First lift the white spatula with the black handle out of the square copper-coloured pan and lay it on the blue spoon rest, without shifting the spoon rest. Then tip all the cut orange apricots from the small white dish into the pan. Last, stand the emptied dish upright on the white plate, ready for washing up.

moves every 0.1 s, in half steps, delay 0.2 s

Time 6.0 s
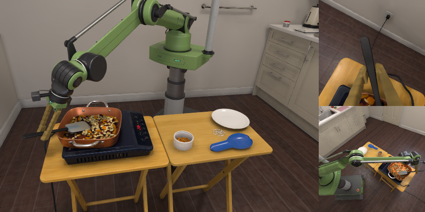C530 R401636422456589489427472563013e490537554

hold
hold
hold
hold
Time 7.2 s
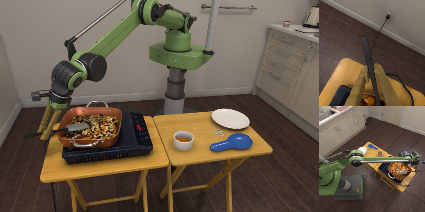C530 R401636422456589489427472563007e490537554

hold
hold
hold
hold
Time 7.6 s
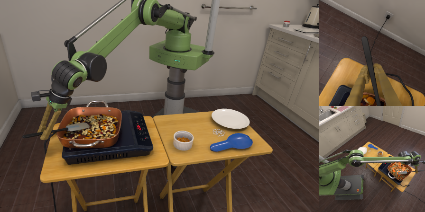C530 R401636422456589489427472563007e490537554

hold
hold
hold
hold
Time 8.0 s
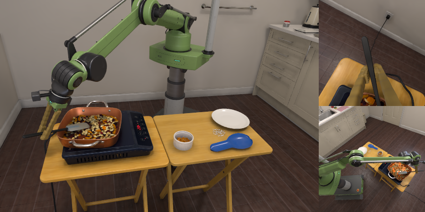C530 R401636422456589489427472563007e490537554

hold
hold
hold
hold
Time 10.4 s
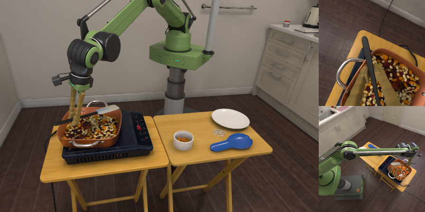C530 R433623427480598496426487566007e499516558

R613500517503512492500
R611500517502512498500
R613502515502512500500
R611504517500512498500
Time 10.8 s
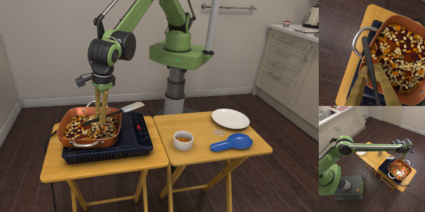C530 R457623431490599499430493571007e507507560

R609508519500512498500
R609512519500512498500
R611514517502512498500
R609518517502512500500
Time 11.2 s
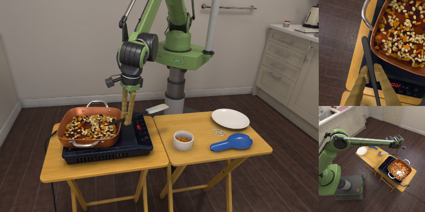C530 R480624435490599500437494577007e518500561

R607522517500512500500
R607526519500512498500
R607526519500512498500
R605532517502512498500
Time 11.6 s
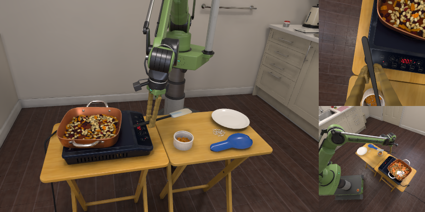C530 R503629438489599501444493582007e528496562

R607534519502512498500
R605536519500512498500
R603536519500510500500
R603536517500510500500
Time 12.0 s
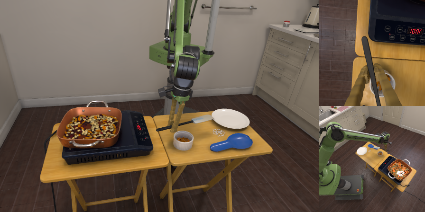C530 R525636442490599503451493587007e538497561

R603538517500512498500
R601540519500512498500
R595542518500510498500
R575542513500506498500
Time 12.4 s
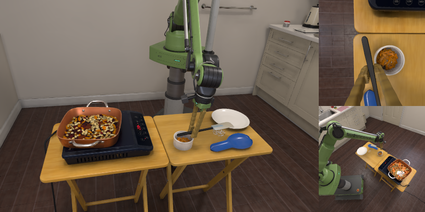C530 R547644446490599503459493591007e549500559

R550540509500504498500
R526530504
R512518503
R504508502
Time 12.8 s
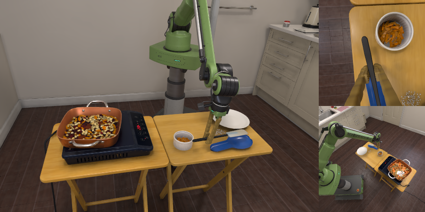C530 R563654448491600503464493593007e557505557

R502500502
hold
hold
hold
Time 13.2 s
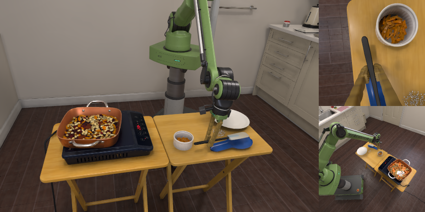C530 R564657449491600503464494593007e557507556

hold
hold
hold
hold
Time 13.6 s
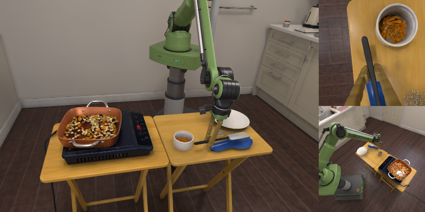C530 R564657449491600503464494593007e557507556

hold
hold
hold
hold
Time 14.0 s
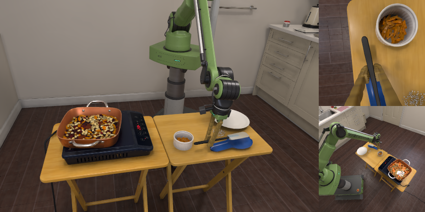C530 R564656449491600503464494593007e557507556

hold
hold
hold
hold
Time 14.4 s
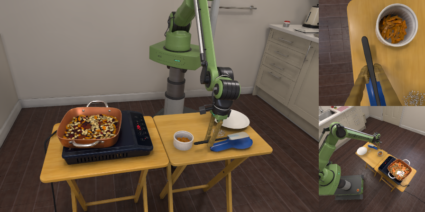C530 R564656449491600503464494593007e557507556

hold
hold
hold
hold
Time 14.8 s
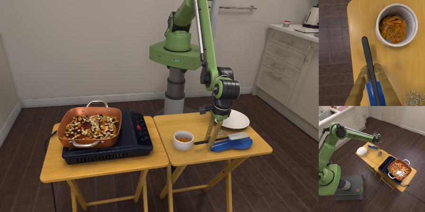C530 R564656449491600503464494593007e557507556

hold
hold
hold
hold
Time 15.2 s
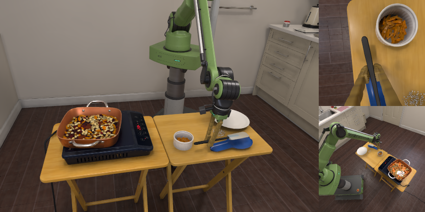C530 R564656449491600503464494593007e557507556

hold
hold
hold
hold
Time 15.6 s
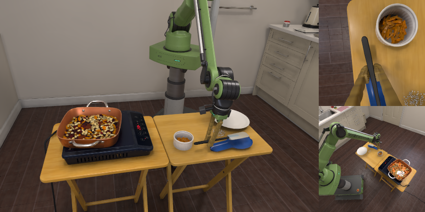C530 R564656449491600503464494593007e557507556

hold
hold
hold
hold
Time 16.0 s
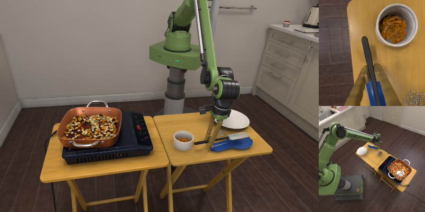C530 R564656449491600503464494593007e557507556

hold
hold
hold
hold
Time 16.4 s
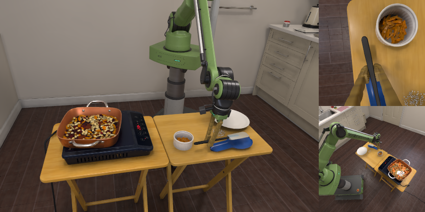C530 R564656449491600503464494593007e557507556

hold
hold
hold
hold
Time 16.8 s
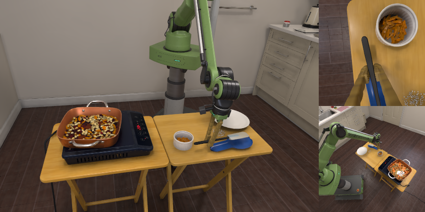C530 R564656449491600503464494593007e557507556

hold
hold
hold
hold
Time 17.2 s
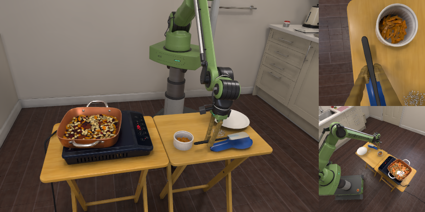C530 R564656449491600503464494593007e557507556

hold
hold
hold
hold
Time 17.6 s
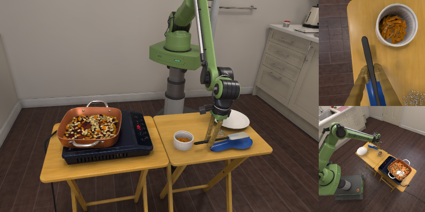C530 R564656449491600503464494593007e557507556

hold
hold
hold
hold
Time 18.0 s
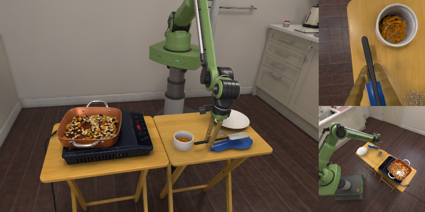C530 R564656449491600503464494593007e557507556

hold
hold
hold
hold
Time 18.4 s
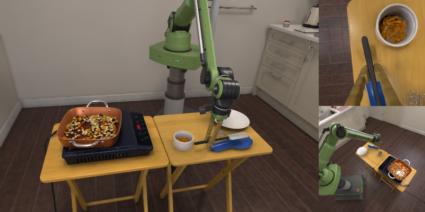C530 R564656449491600503464494593007e557507556

hold
hold
hold
hold
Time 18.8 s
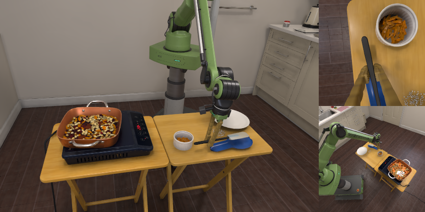C530 R564656449491600503464494593007e557507556

hold
hold
hold
R502510502
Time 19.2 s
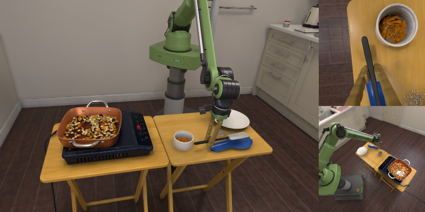C530 R564656449491600503464494593007e557507556

R502522502
R504526502
R504522502
R502518502
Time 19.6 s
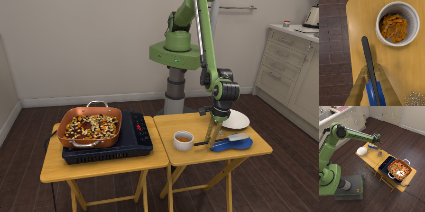C530 R564659449491600503464494593007e557508555

R500514500500500500535
hold
hold
R502498502
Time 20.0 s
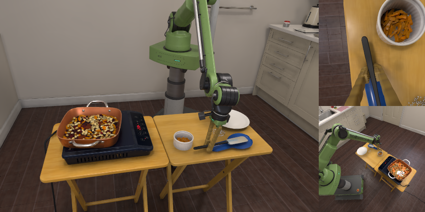C530 R565663449491600503464494593007e558511553

hold
hold
hold
hold
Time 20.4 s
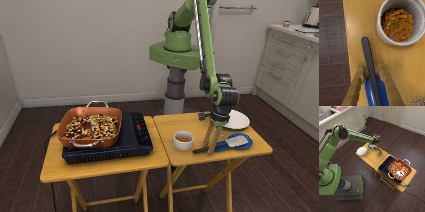C530 R565664449491600503464494593031e558512553

hold
hold
hold
hold
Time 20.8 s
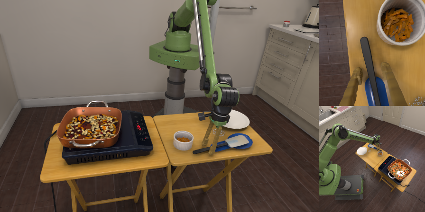C530 R565664449491600503464494593042e558512553

hold
R502498502
hold
hold
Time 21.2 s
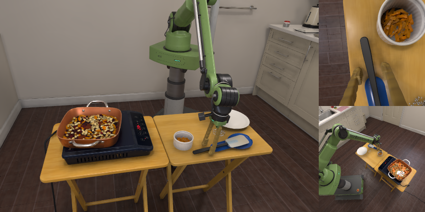C530 R565664449491600503464494593042e558512553

hold
hold
hold
hold
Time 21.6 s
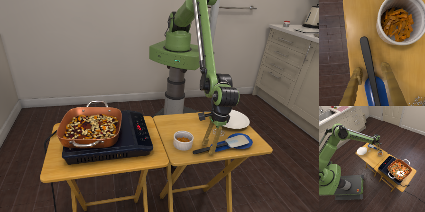C530 R565664449491600503464494593042e558511553

R500474502
R500446502500502504500
R498416502497504518500
R492402499494506536500
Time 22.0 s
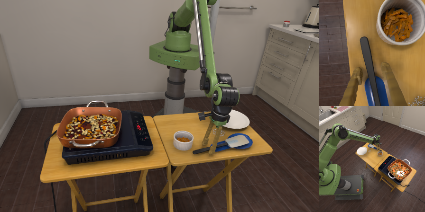C530 R565662449491600504464493593042e558510554

R468398500488510555500
R442412498484512567503
R414444496479514575500
R398480497475512575500
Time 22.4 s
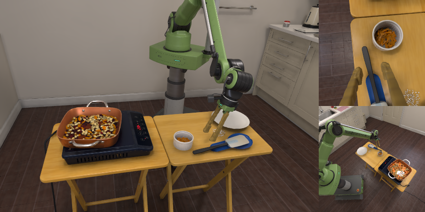C530 R562644449469595500470490595042e563501560

R406522496473510570500
R428546497474508564500
R460550499481506545500
R482540503491502521500
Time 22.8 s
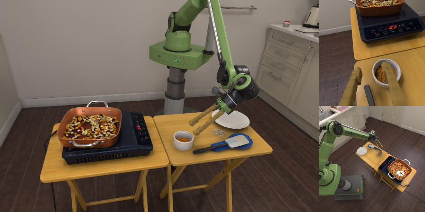C530 R543639448427568491483494598045e568507558

R494522504
R500508502500500502500
hold
hold
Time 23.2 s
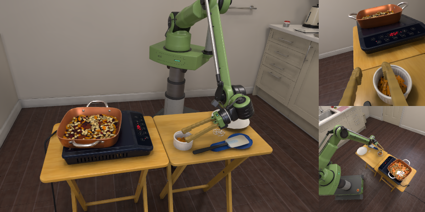C530 R537647448415550487485500599045e571521552

hold
hold
hold
hold
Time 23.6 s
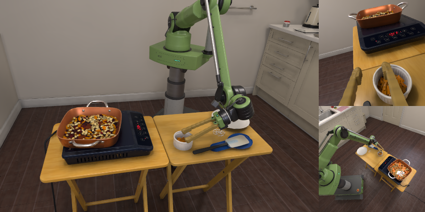C530 R537647448414550488486500599045e572521552

hold
hold
hold
hold
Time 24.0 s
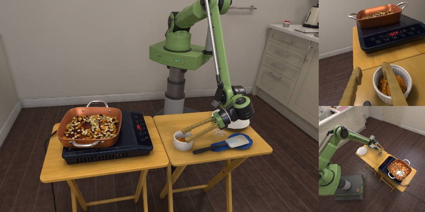C530 R537647448414550488486500599045e572521552

hold
hold
hold
hold
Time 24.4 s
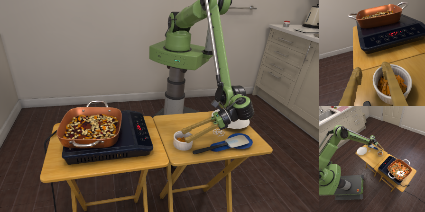C530 R537647448414550488486500599045e572521552

hold
hold
hold
hold
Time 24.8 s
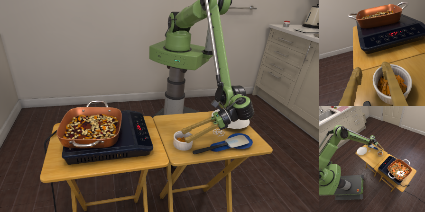C530 R537647448414550488486500599045e572521552

hold
hold
hold
hold
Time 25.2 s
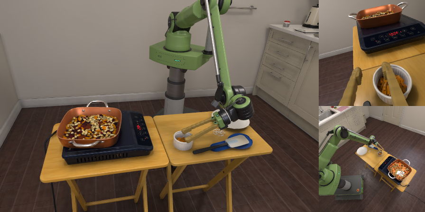C530 R537647448414550488486500599045e572521552

hold
hold
hold
hold
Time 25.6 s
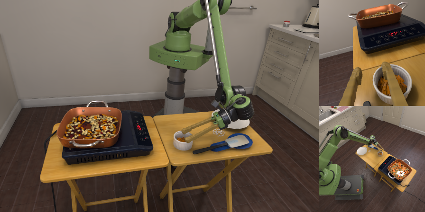C530 R537647448414550488486500599045e572521552

hold
hold
hold
hold
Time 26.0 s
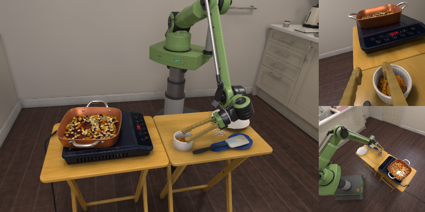C530 R537647448414550488486500599045e572521552

hold
hold
hold
hold
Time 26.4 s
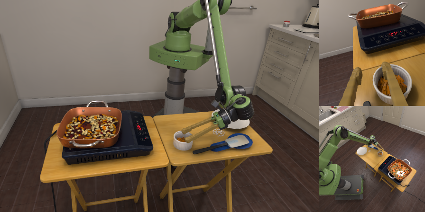C530 R537647448414550488486500599045e572521552

hold
hold
hold
hold
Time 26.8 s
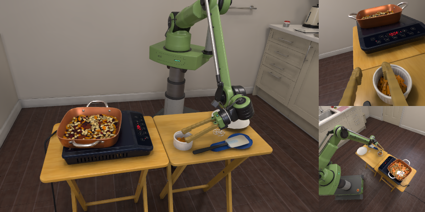C530 R537647448414550488486500599045e572521552

hold
hold
hold
hold
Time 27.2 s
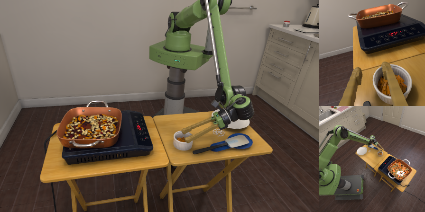C530 R537647448414550488486500599045e572521552

hold
hold
hold
hold
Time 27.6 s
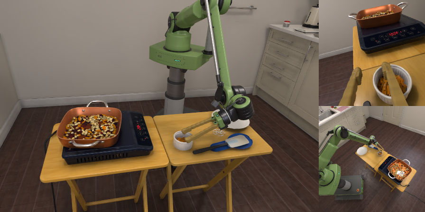C530 R537647448414550488486500599045e572521552

hold
hold
hold
hold
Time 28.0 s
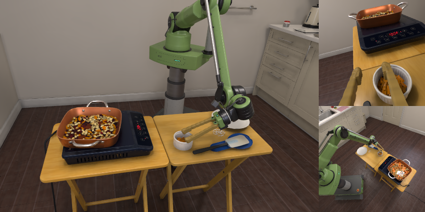C530 R537647448414550488486500599045e572521552

hold
hold
hold
hold
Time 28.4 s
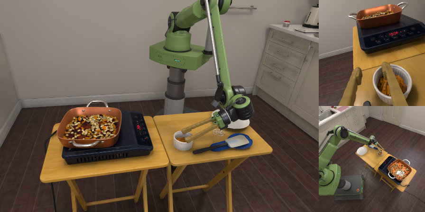C530 R537647448414550488486500599045e572521552

hold
hold
hold
hold
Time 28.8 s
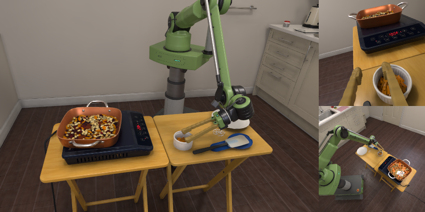C530 R537647448414550488486500599045e572521552

hold
hold
hold
hold
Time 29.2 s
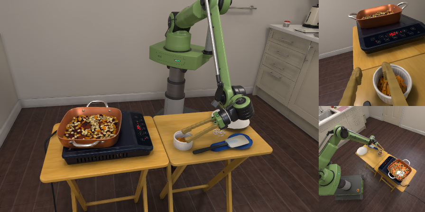C530 R537647448414550488486500599045e572521552

R500514502500500500495
R500530502500500500489
R500542502
R500542502500500500488
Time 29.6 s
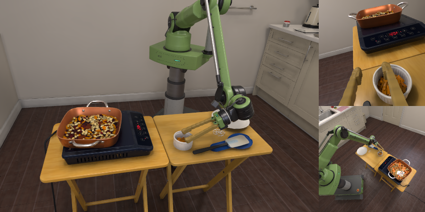C530 R537648448414550488486500599045e572522551

R500534502
R502522502
hold
hold
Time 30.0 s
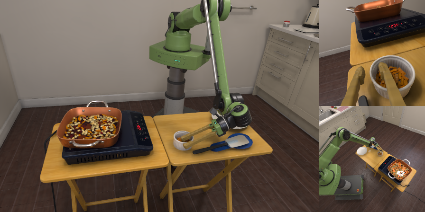C530 R537657448414550488486500599032e572529549

R500498502500500500468
hold
hold
hold
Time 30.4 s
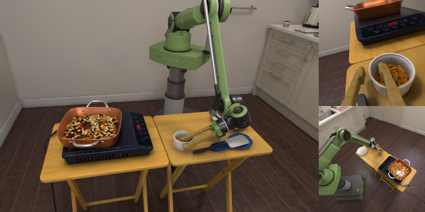C530 R537658448414550488486500599028e572530549

hold
hold
hold
hold
